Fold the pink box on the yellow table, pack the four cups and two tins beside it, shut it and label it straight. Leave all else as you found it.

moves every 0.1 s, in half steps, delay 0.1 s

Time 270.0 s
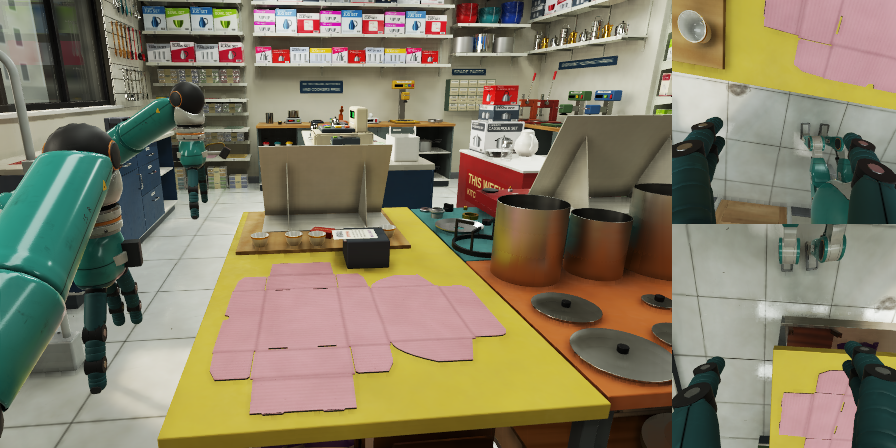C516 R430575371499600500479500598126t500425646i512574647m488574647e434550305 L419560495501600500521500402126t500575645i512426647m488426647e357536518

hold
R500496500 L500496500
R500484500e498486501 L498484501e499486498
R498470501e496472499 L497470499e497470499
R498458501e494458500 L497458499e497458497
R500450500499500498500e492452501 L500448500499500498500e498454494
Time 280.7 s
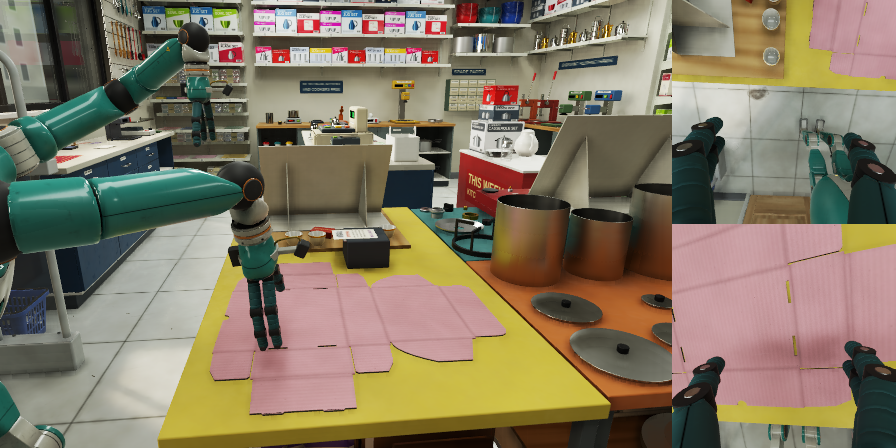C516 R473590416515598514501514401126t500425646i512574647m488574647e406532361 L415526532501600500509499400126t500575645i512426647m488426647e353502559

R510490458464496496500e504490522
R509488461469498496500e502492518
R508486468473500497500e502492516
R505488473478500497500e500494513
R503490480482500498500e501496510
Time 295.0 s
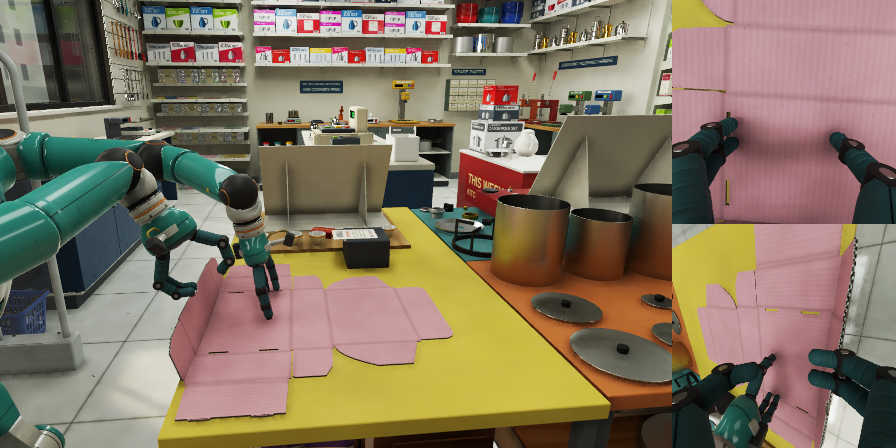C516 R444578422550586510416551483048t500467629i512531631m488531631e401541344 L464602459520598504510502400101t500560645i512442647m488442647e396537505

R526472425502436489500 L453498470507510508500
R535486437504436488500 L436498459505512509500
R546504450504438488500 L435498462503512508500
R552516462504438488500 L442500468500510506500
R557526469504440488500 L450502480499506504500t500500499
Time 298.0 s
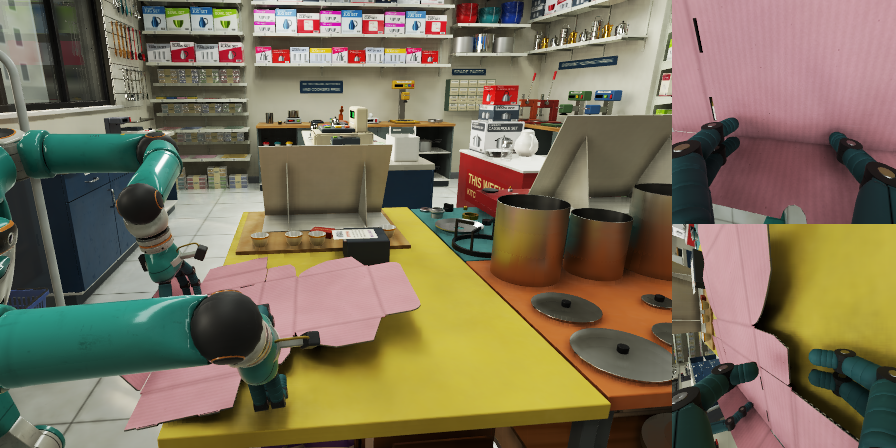C516 R475597392506567574514572433048t500467629i512532631m488532631e397554343 L424601446517597520504519402100t500560646i512443647m488443647e396533506

R500500500 L500500500500500500500
Lt500503499
hold
hold
Lt500501500
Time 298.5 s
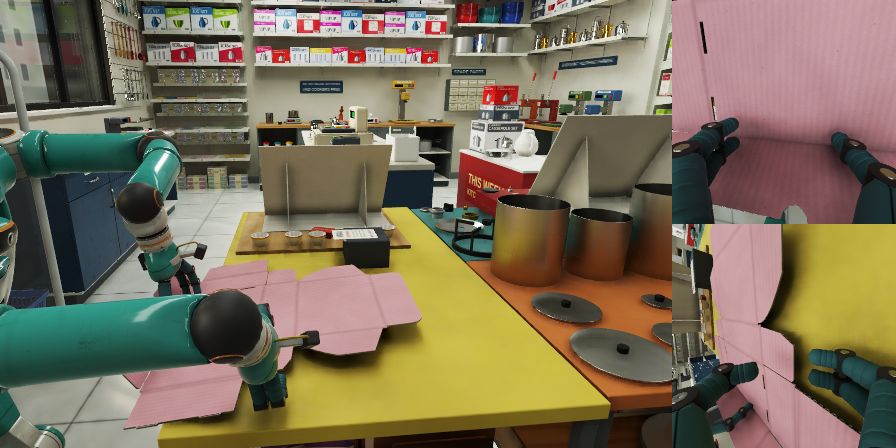C516 R475597392506567574514572433048t500467629i512532631m488532631e397554343 L424601446517597519504519402102t500561645i512443647m488442647e396532506

hold
L501506497
L501508497t500500501
L502510499
L502512499503500501500
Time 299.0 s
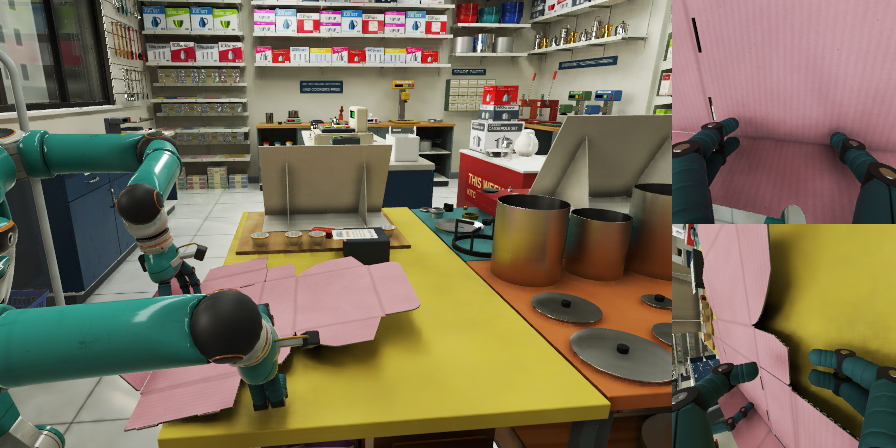C516 R475597392506567574514572433048t500467629i512532631m488532631e397554343 L424601446517597519504519402101t500560645i512443647m488442647e396533506

L502510499t500500499
Lt500500499
hold
hold
Lt500499500
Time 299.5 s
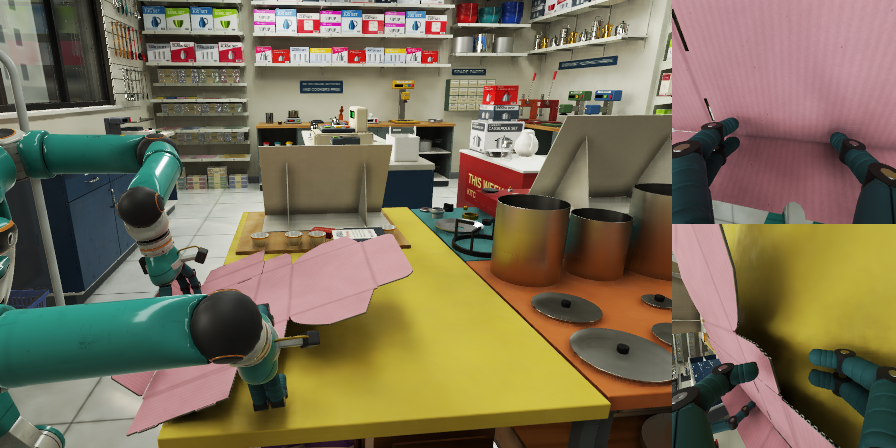C516 R475597392506567574514572433048t500467629i512532631m488532631e397554343 L424602446516597520504519402100t500560645i512443647m488442647e396533506

Lt500499501
L500502500
L500498500
L500496500
hold
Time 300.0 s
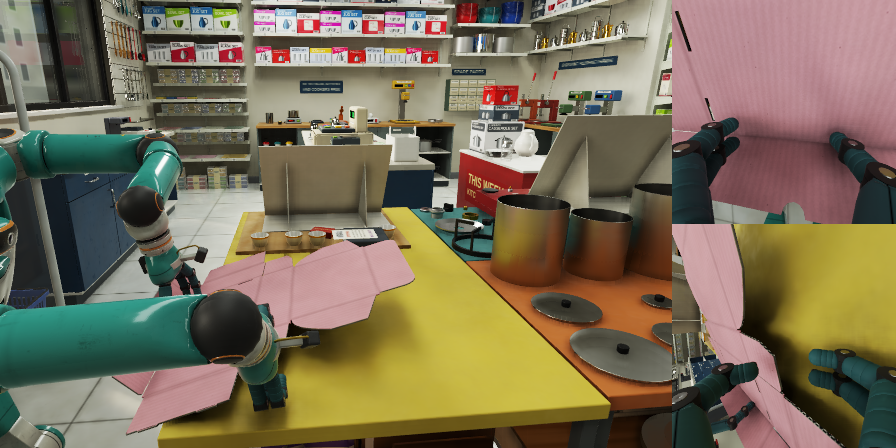C516 R475597392506567574514572433048t500467629i512532631m488532631e397554343 L424602445516597520504519402100t500559646i512443647m488442647e396533506

hold
hold
R498506513
R495510527
R493512534
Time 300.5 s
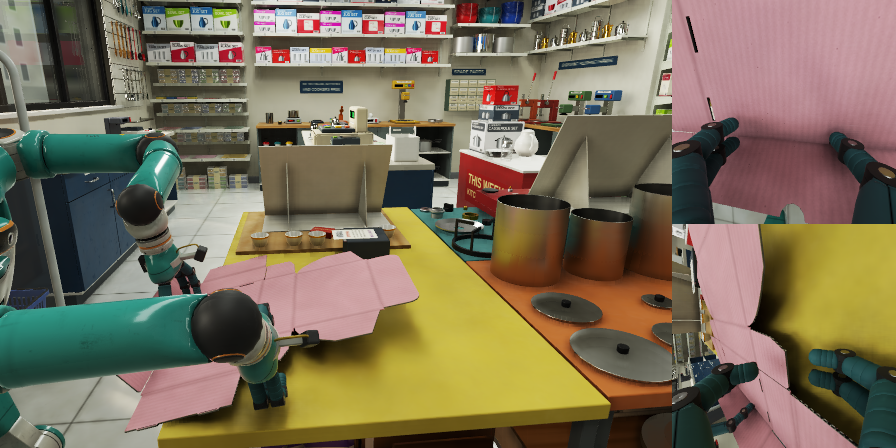C516 R474598394505567574514572433048t500467629i512532631m488532631e397555343 L424601445516597520504519402100t500559646i512443647m488442647e396533506

R496508536
R496504537 Lt500499500
R496502537
R497502539
R498500537
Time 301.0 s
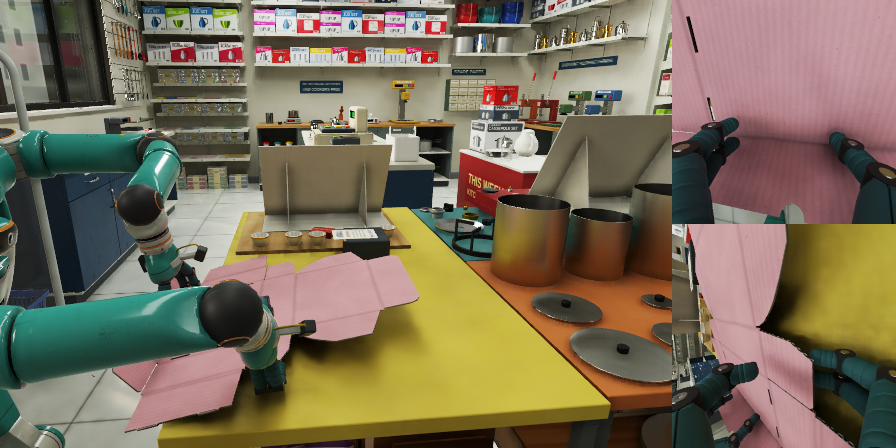C516 R473599404506568573514572432048t500467629i512532631m488532631e397557344 L424601445516597520504519402100t500559645i512443647m488442647e396533506

R499500522
hold
hold
Rt500504500i500496500m500496500 L505494502489506498500
R501500502t500505500i500495500m500495500 L515486505475512494500
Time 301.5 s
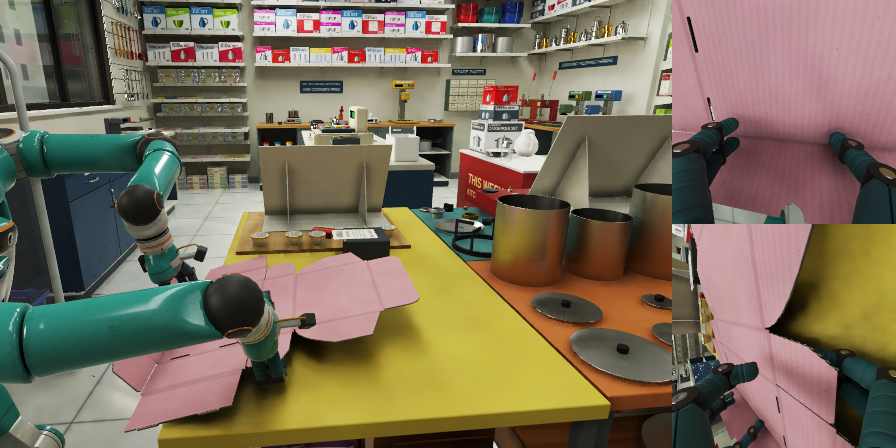C516 R473599408506568574514572432048t500467629i512532631m488532631e398557346 L424601445517597518503518402099t500559645i512443647m488442647e396533506

Rt500504500i500499500m500500499 L536484513478508491500
Ri500499500m500499500 L557488516487500488500
Rt500505499i500497499m500497499 L575494520495492487500t500501500
Rt500508497i500493497m500493498 L582500522500486487500
Rt500510496i500491496m500491497 L559512515502490489500
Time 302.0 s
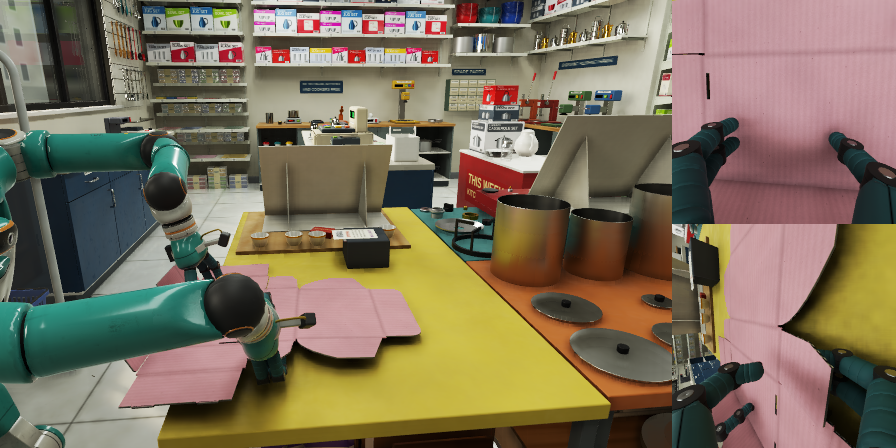C516 R473599408506567574514572433038t500473629i512529631m488528630e398557346 L439598449527596505504504400099t500559646i512443647m488442647e394533515

Rt500507497i500493497m500494498 L526522508502496493500
Rt500495503i500501502m500502502 L508528504501498497500
Ri500504503m500505502 L501530504t500499500
Rt500493503i500504503m500505502 L499522503
Rm500502501
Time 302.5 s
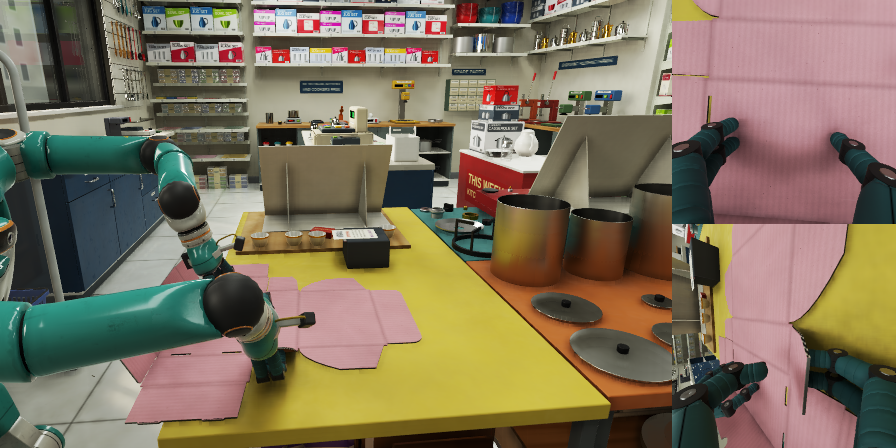C516 R473599408506567574514572433034t500475629i512526631m488525630e398557346 L445602450531595505507503400101t500560645i512443647m488442647e394535514

Lt500498501
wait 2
Ri500499499
R504500501
Lt500498501
Ri500498499
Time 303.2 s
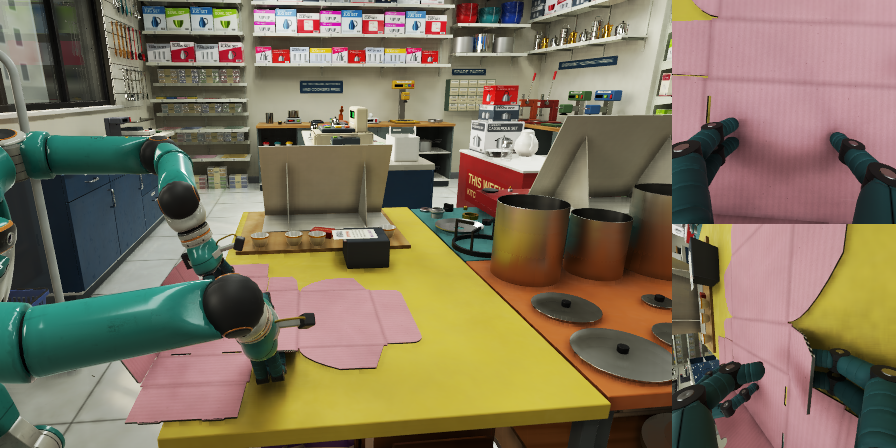C516 R473599408506568574514572432037t500473629i512528631m488526631e398557346 L445602450531595505507503400100t500560645i512443647m488442647e394535514

hold
hold
Ri500498499 L499524503
Ri500497499 L499528503
L499530503m500501500
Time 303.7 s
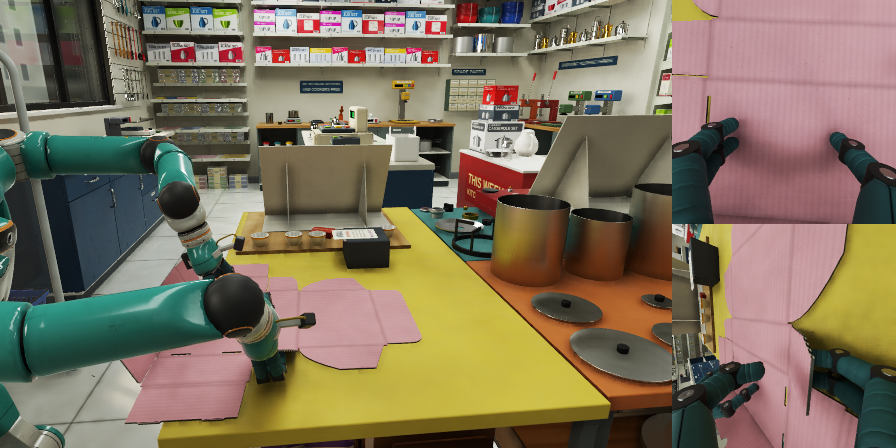C516 R473599409506567574514572433037t500473629i512527631m488526631e398557346 L445602450531595505507503400100t500559645i512443647m488442647e394535514

L499532504
Lt500498501
Lt500498502
L499534504
Lm500502501
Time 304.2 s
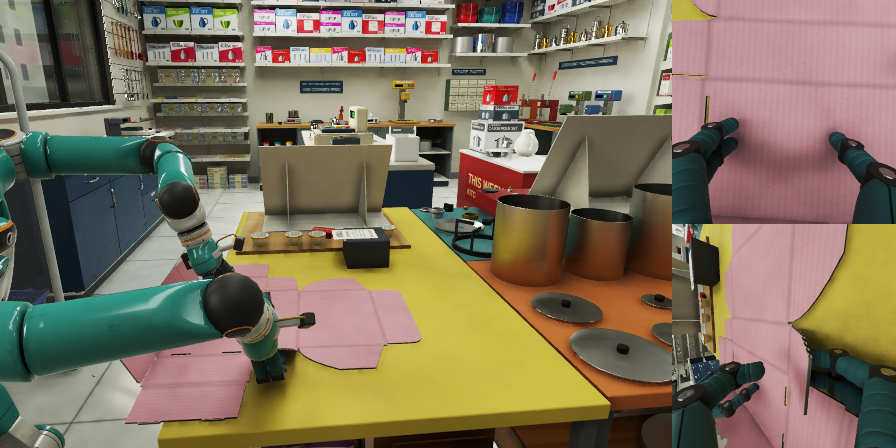C516 R473599408506567574514572433036t500473630i512526631m488526631e398557346 L445602450531595504507502400100t500559646i512443647m488441646e394536514

Lt500499501m500503501
hold
Ri500498499
R505500502492502501500t500505500i500499500m500495500 Lm500504502
R506500506479504501500i500499500
R508498510468508501500i500500501m500495500
R508498512465510502500t500503500i500500499m500500499 Lt500500501m500505501
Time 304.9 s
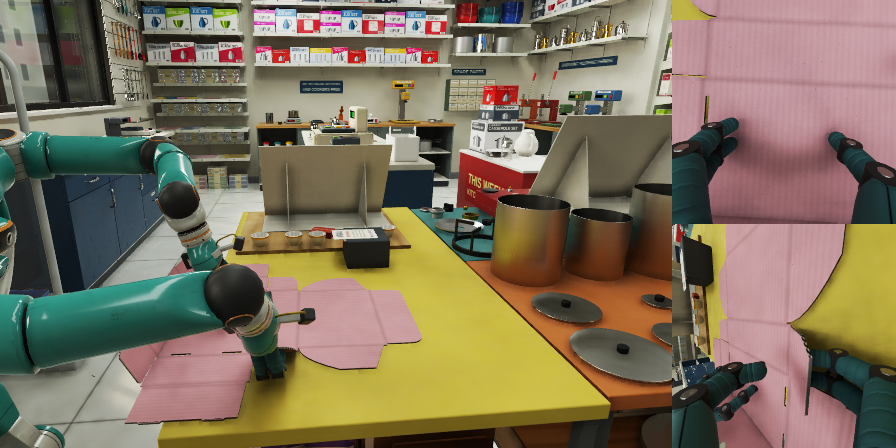C516 R473599409506573568513567427032t500476630i512526631m488524631e399555346 L445602450531595504507502400100t500558646i512443647m488440646e394536514

R508500512464510500500i500500499 Lt500500501m500505501
R507502513466508499500t500502500i500500499 L499534504t500501500
R505500513466506499500t500502500 Lm500505502
R503498514466504499500t500503500i500500501
R502498516465502498500 Lm500505502
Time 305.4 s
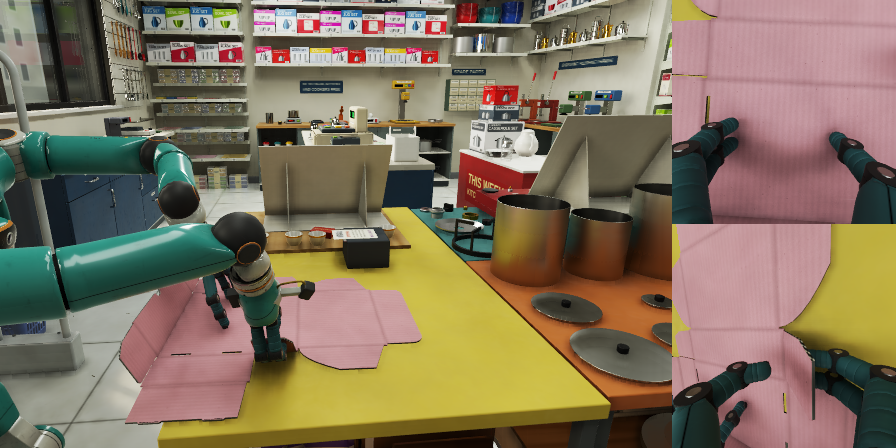C516 R474599411511591540506539408029t500479630i512526630m488524630e403546352 L445602450531595504507502400100t500559646i512443647m488441646e394536514

R502498516463500498500t500502500m500500501
R502498516463500498500m500500501
R500500517463500498500t500501500m500499500
R500500513472500499500t500501500 Lt500499500
R503500508487500500500m500499499 Lm500506501
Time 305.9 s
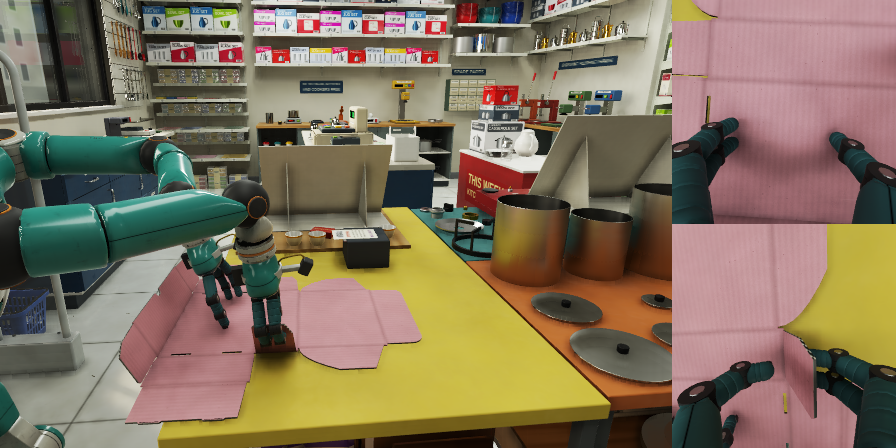C516 R473598414514599507506506400027t500482630i512526631m488525631e407539365 L445602450531595505507503400100t500559645i512443647m488441647e394536514

R504502501t500498500
Rt500500498i500496498m500496498 Lt500499501
Rt500505496i500491497m500492497
Rt500512493i500487495m500487495
R500500500497500492500t500511493i500489495m500488495
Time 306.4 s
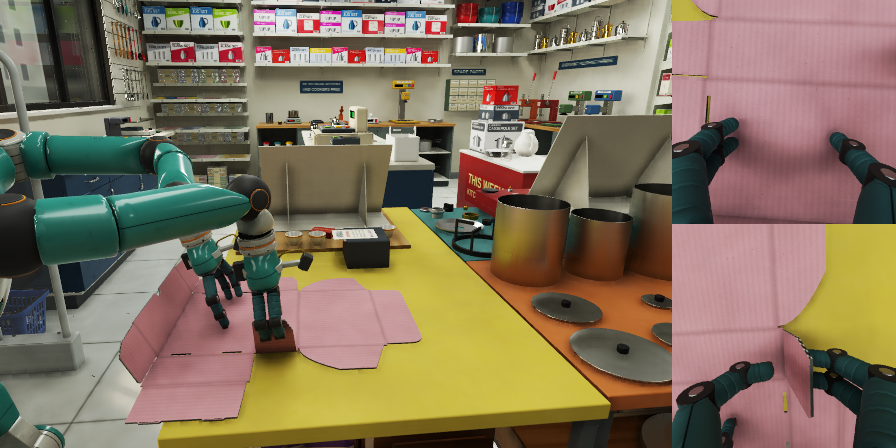C516 R473598415514599501506500400023t500483628i512523630m488523630e407538368 L445602450531595505507503400100t500560645i512443647m488441646e394536514

R494496502494500479500t500509495i500491496m500490496
R488494502493502469500t500506499i500493498m500493498 Lt500499502
R488494502494502466500t500505501m500494499 Lm500506502
R486494503497502467500t500505500i500494500m500493499
R485496501497502467500t500507498i500492498m500491497
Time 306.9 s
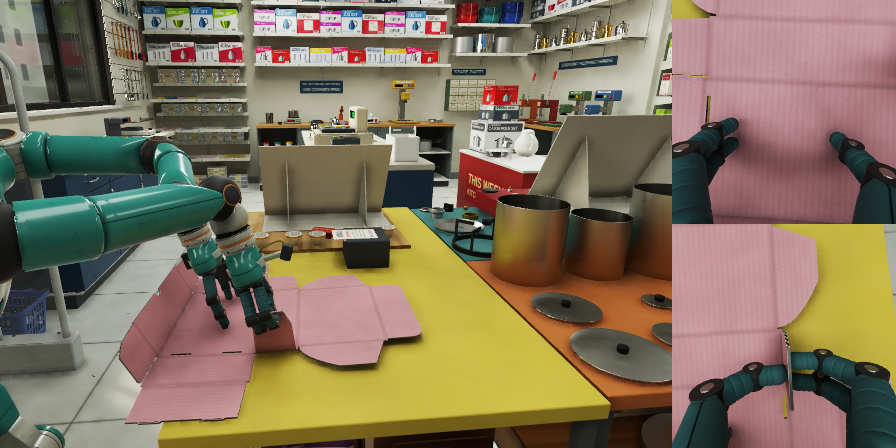C516 R472595415535594496505494400000t500495623i512512627m488512627e406537359 L445602450531595504507502400100t500559646i512443647m488442646e394536514

R484498502497502467500t500508496i500491497m500490496 Lt500499501
R483498500499502467500t500509495i500491496m500490495
R482500498499502467500t500510494i500490495m500489495 Lm500507501
R480502499499502467500t500511493
R480502499499502467500i500490494m500488494 Lt500499500
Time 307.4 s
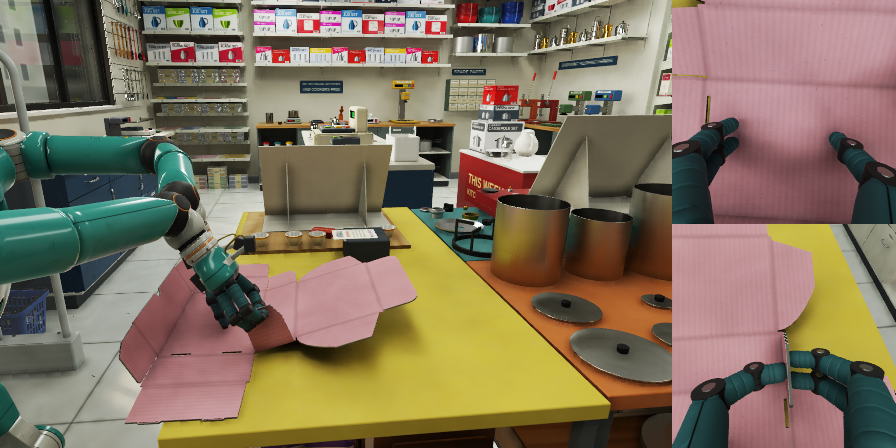C516 R467593416563577494501491400000t500495626i512511629m488510629e403538351 L445602450531595504507502400100t500559646i512443647m488442647e394535514

R480504499501502466500t500512492i500489494
R485504499501502472500
R493504498500502487500
Lt500498501
hold
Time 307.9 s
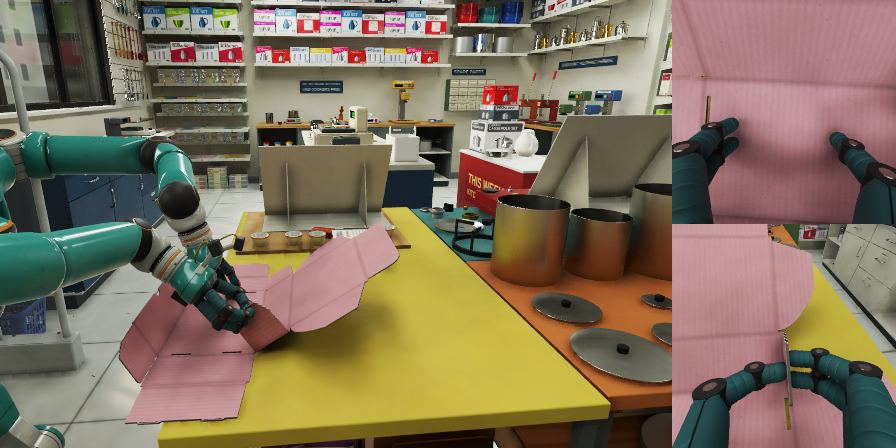C516 R463592416581559494499492400000t500495627i512510630m488510630e402542348 L445602450531595505507503400100t500560645i512443647m488442646e394536514

Lm500507502
R496506499499502503500
R484514497500504506500
R473522497501506510500
R469530496503506514500
R471536496504506516500
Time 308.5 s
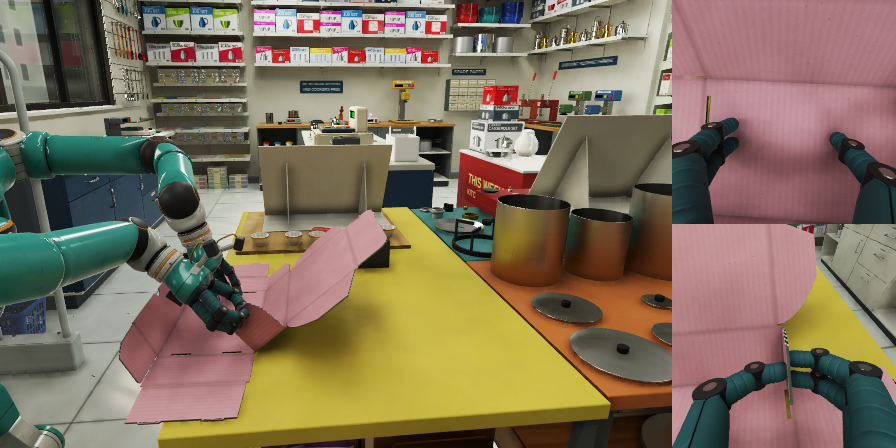C516 R460593416579561493497493400000t500495627i512510629m488511631e402543348 L445602450531595505507503400100t500559645i512443647m488442647e394535514

R473538495502506518500
R477538495503504520500 Lt500497501
R479536495505504520500
R481536494505502520500
R485536495505498520500
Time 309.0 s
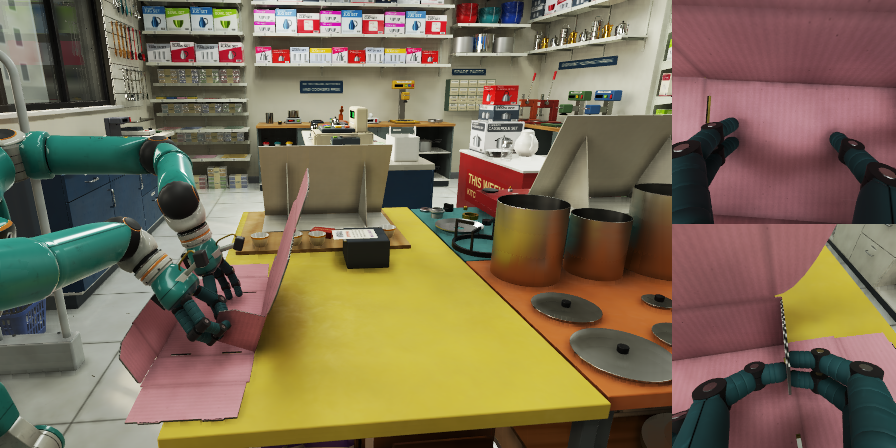C516 R452599415570571494494497400000t500495626i512511629m488511631e401545346 L445602450531595505507503400100t500559645i512443647m488442647e394536514

R487536494505498520500t500512491i500490496m500487491 Lm500508501
R487538494505498520500
R490532497504498516500
R490530497
R490530497t500511493i500489495m500487492
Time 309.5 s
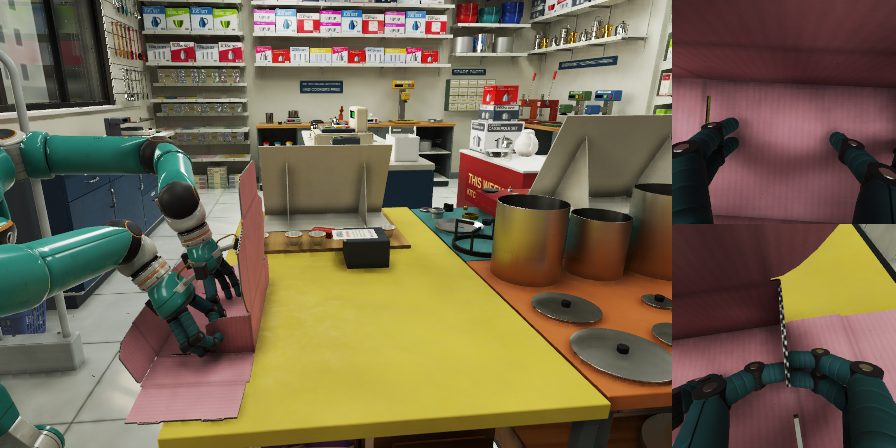C516 R448604415561579499497501400000t500495626i512511629m488511631e400546343 L445602450531595505507503400100t500559645i512443647m488442646e394536514

hold
Lm500508502
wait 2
R493530498
R493534498 Lm500509502
R493536498 Lt500497502
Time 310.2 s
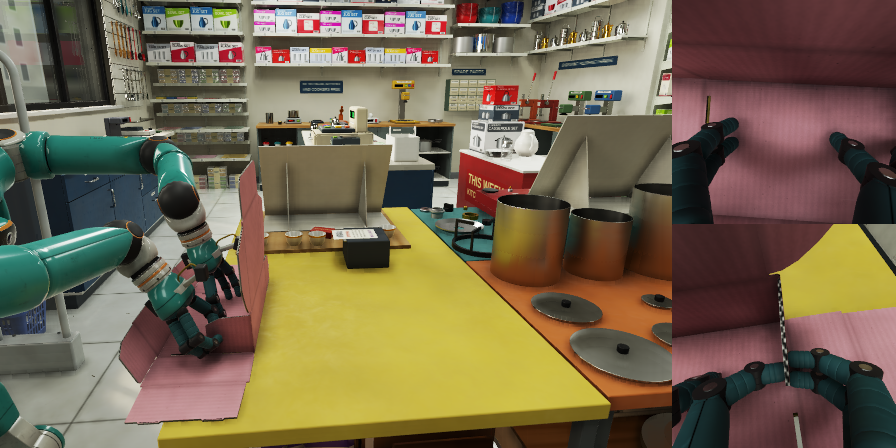C516 R448604415560580499497501400000t500495627i512510629m488511630e400546343 L445602450531595505507503400100t500559645i512443647m488442646e394536514

R495534498
R495536498
R495538498
R497536497
R499534498 Lt500496501
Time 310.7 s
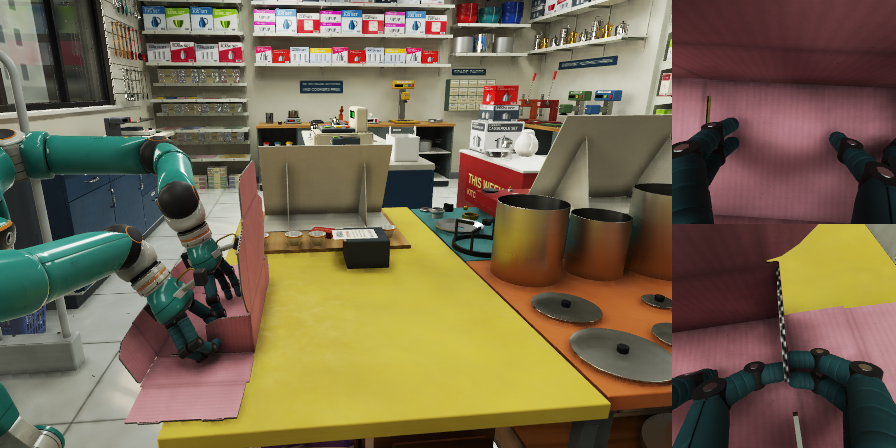C516 R447606415560580499497501400000t500495627i512510629m488511630e399547343 L445602450532595504507502400100t500559646i512443647m488442647e394536514

hold
R497536497 Lt500496500
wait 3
R499538496
hold
R497540497 Lm500509501
hold
R497542497 L499536503
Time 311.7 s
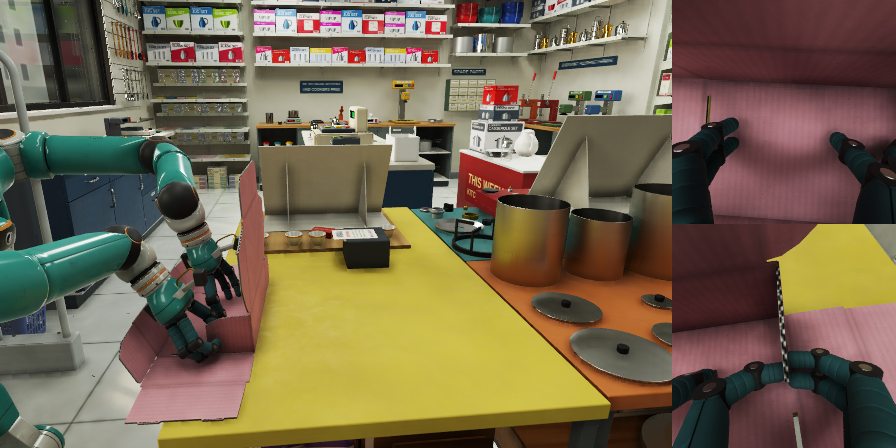C516 R447606415561580499497501400000t500495627i512510629m488511629e399547343 L445602450532595505507503400100t500560645i512443647m488442647e394536514

hold
hold
Lt500496502
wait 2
L494498508501494504500t500490501i500507500m500512501
L488462519498488505500t500487500i500510499m500514500
R497540497 L484434550486470503500t500490499i500511499m500511498
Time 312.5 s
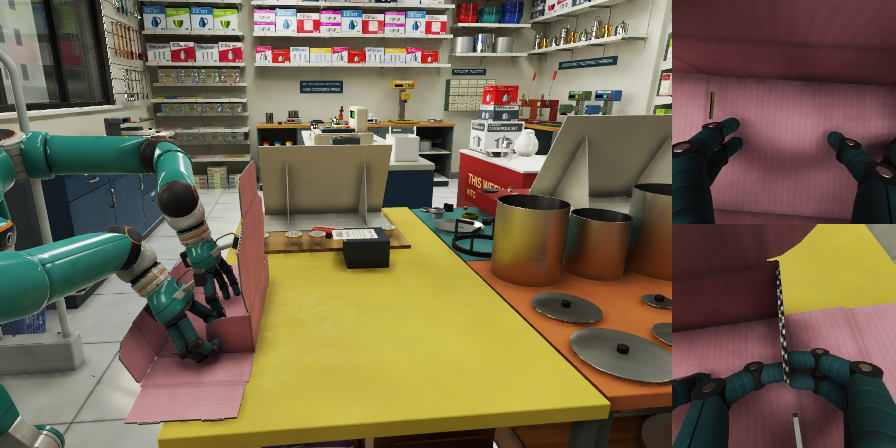C516 R448606415560580499497501400000t500495626i512510628m488511628e399547343 L443600452530595505509502400090t500554646i512446647m488449647e394535515

L476434583474452505500t500495499i500511496m500511491
L476442598469444507500t500497500i500512490m500513485
L480448598467442508500t500496497i500514485m500510486
L490464584467442508500t500493493i500505493m500503493
L502484571467442510500t500491489i500504493m500501497
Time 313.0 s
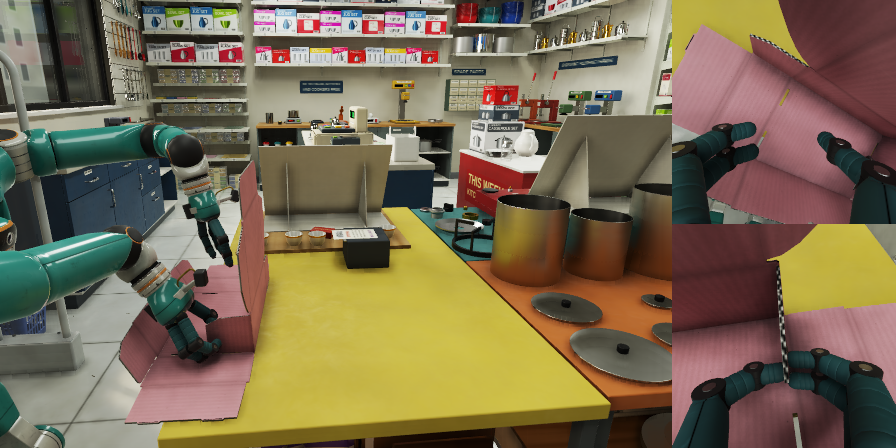C516 R448606415560580499497501400000t500495626i512510628m488511629e399547343 L437583474527596492554479418060t500545644i512466635m488468632e383529539

L511500562470444511500t500491489
L518510555471444513500t500496494e465504538
L522516550471444513500t500498497
L523520547471442513500t500499497
L523522547471442515500t500496500i500502499m500502499
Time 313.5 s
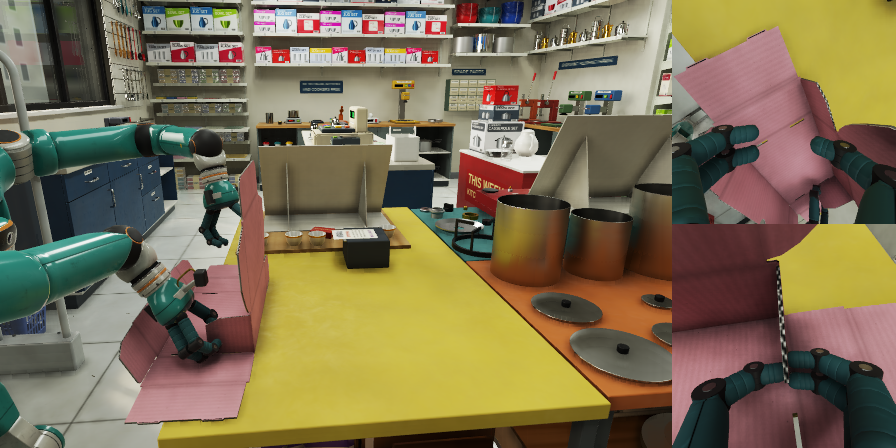C516 R448606415560580499497501400000t500495626i512510628m488511628e399547343 L441583490525594478589469467050t500535633i512468631m488468631e372530553

R497542497 L527522546471444513500t500492500i500507498m500507498
L541534536476452511500t500500499i500499500m500499500
L556544520482464509500i500498501m500498501
L561548491489480504500t500503498i500496501m500496501
L552546469496492501500
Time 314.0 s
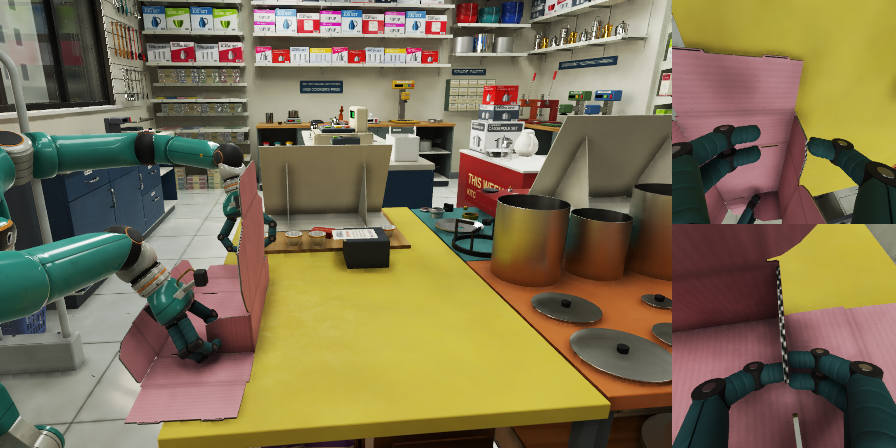C516 R448606415560580499497501400000t500495626i512510628m488511628e399547343 L451591498527591467596477515046t500533630i512469631m488469631e370536555

L527536452t500500499
L503522448
L475512466
L455506486502500499500
L448504491510502503500
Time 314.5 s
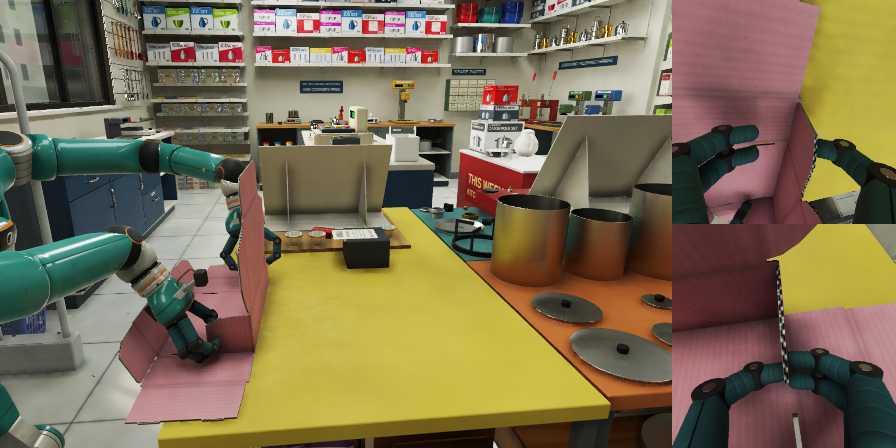C516 R448606415560580499497501400000t500495626i512510628m488511628e399547343 L452597488528591468596477517048t500533629i512468631m488468631e376540549

L450504484518504508500
L453504474528504513500
L456504467535502515500e538474459
L464502458535502515500e549476442
L474502452531502515500
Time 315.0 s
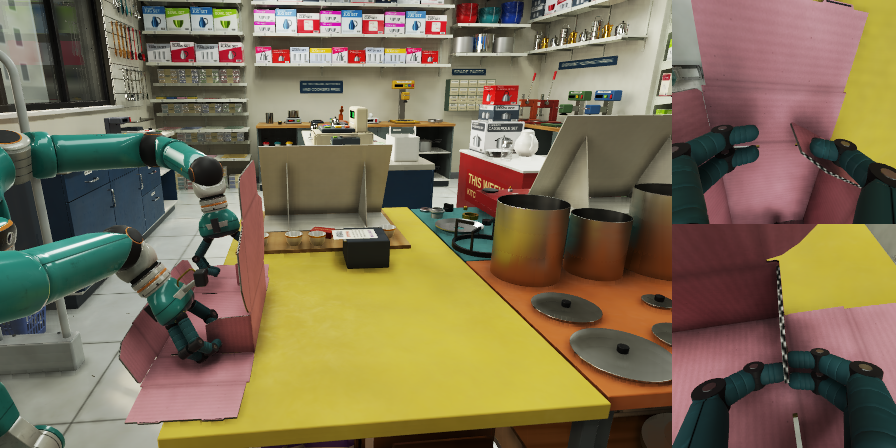C516 R448606415560580499497501400000t500495626i512510628m488511628e399547343 L438597482519598489598482510049t500534630i512468631m488468631e378536547

L487504447520500510500
L500500447510500505500
L506488451t500498500
L509472465
L501448491501502502500
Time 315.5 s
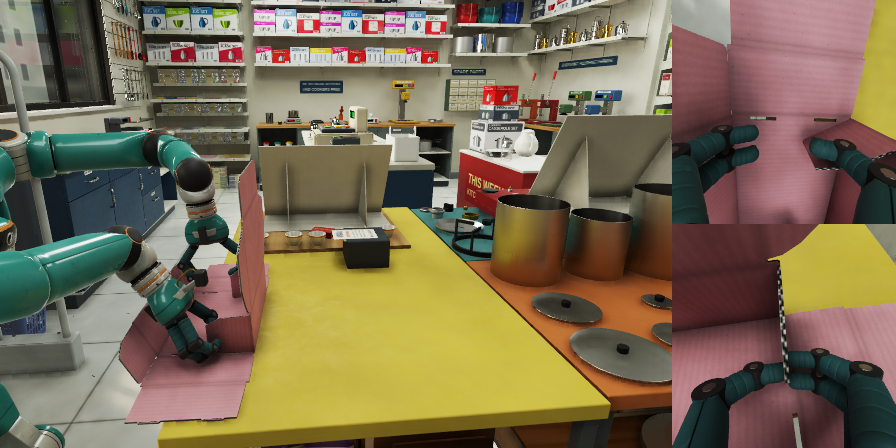C516 R448606415560580499497501400000t500495626i512510628m488511628e399547343 L435595470513599502599487508048t500533629i512468631m488468631e387533532

L482436515501502504500
L450458539498500513500
L421488558497500522500t500501500
L409506566497500527500
L411510561499500526500
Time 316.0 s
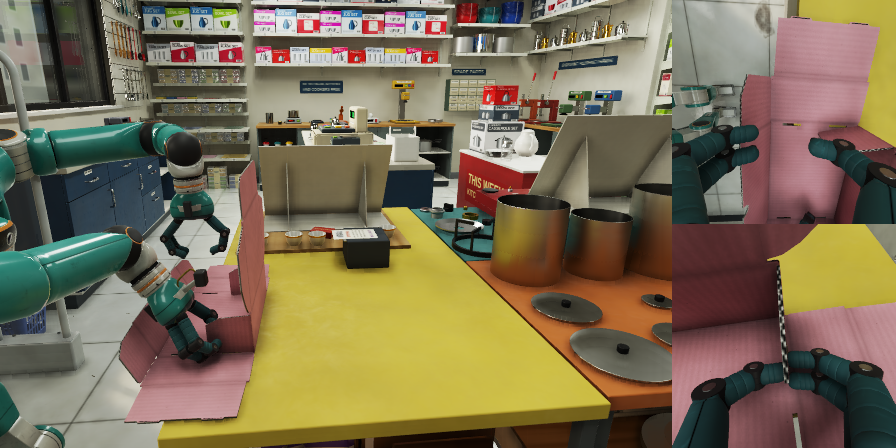C516 R448606415560580499497501400000t500495626i512510628m488511628e399547343 L421585479502600502600498507048t500533629i512468631m488468631e383527540

L445508537500500517500
L483506512
L503504501499498504500
hold
hold
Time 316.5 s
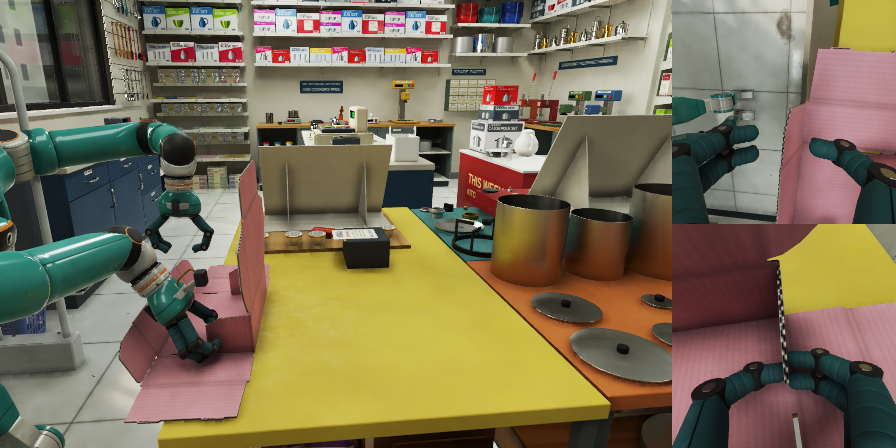C516 R448606415560580499497501400000t500495626i512510628m488511628e399547343 L411586485492600501599508508048t500533629i512468631m488468631e376528548

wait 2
L504504501
L507504502
L506504500e501494497
hold
L504502501
hold
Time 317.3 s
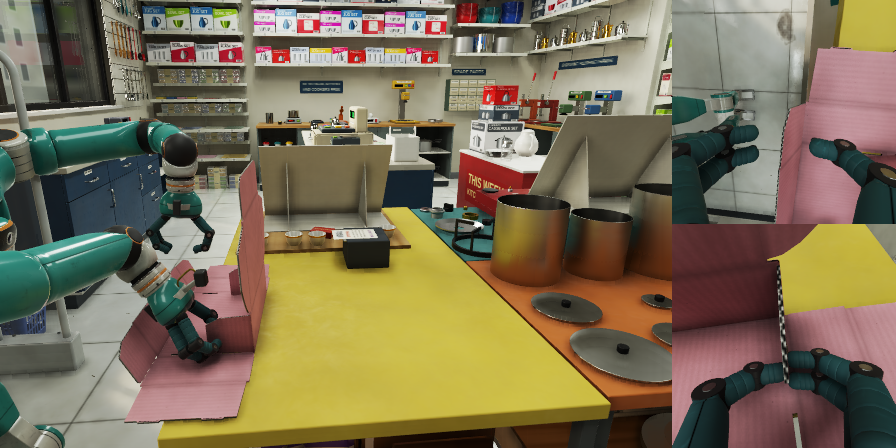C516 R448606415560580499497501400000t500495626i512510628m488511628e399547343 L411586485492600501599508508048t500533629i512468631m488468631e376527548

L506514500500502500500
L509546501
L513566502497502499500
L523562505
L536540504499500503500
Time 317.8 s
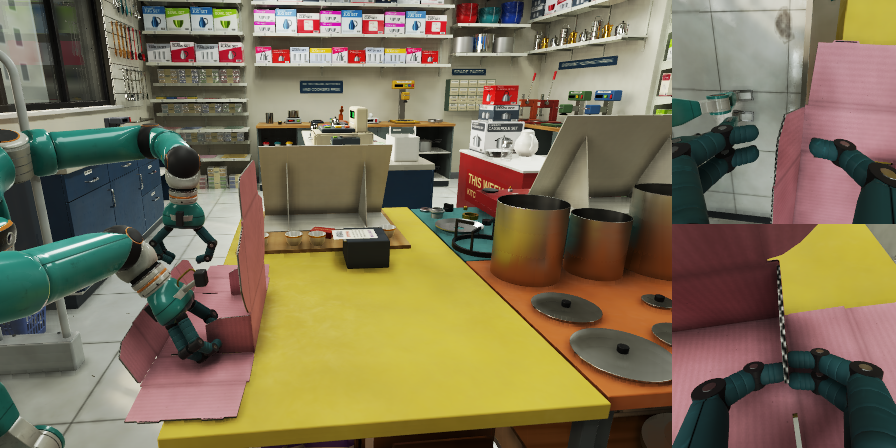C516 R448606415560580499497501400000t500495626i512510628m488511628e399547344 L412594486492600500599508507048t500533629i512468631m488468631e377531548

R497540497 L549512506498500505500
L556494503499500509500
L556484495498500513500
L553482483499500515500
L549482470498500513500
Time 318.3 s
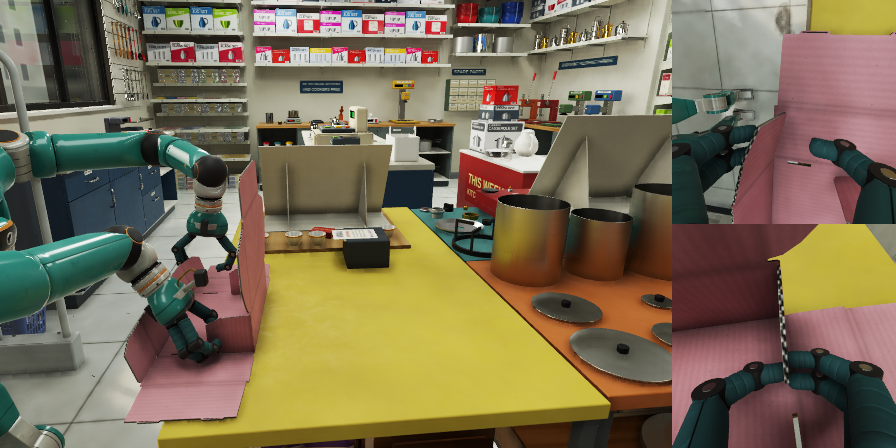C516 R448606415560580499497501400000t500495626i512510628m488511628e399547344 L424597486485599499599515507049t500533629i512468631m488467631e382534541

L542486457500500511500m500502499
L531492449501500508500m500503499
L521496446
L510502443
L495508444
